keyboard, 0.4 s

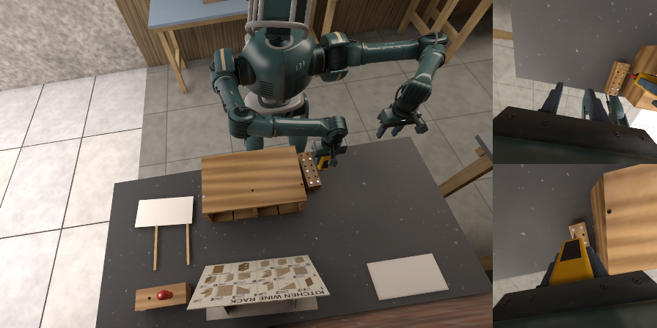R 230 879 485, 0 100 -1, -99 -1 -13, 42. L 445 789 536, 0 100 0, -99 0 -11, 44. Base. Camera 1105, -7 87 48, 100 8 0

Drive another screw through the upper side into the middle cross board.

R> f6 x10
